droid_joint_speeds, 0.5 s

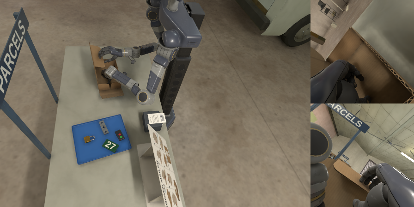R joints 22 -21 -58 111 -95 -24 75, 449 15 206, 82 11 -55, 55 8 83, 42, tips 15 22 124, 21 78 125, 4 80 124, -13 75 122, -27 74 109. L joints 49 47 -99 91 68 -50 -51, 429 43 18, 18 -1 -98, -5 100 -2, 22, tips 14 -22 124, 15 -74 125, 6 -43 74, -10 -40 66, -21 -39 59. Torso joints 597. Base. Camera 408 1045 1117, -22 -55 -80, -97 18 15

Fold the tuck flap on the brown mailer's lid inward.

[0.56, 0.00, -0.71, 0.37, 1.26, -0.55, -1.46, 0.66, 0.000, 0.000, 0.000, 0.000, -0.009, 0.001, 0.000, -0.014, 0.003, 0.000, 0.000, 0.000, 0.000, 0.000, 0.000, 0.00, 0.00, 0.00, 0.00, 0.00, 0.00, 0.00, 0.56, 0.001, 0.006, -0.001, 0.000, -0.002, 0.001, 0.000, 0.000, 0.000, 0.000, 0.000, 0.000, 0.000, 0.000, 0.000, 0.000, 0.000, 0.000, 0.002]
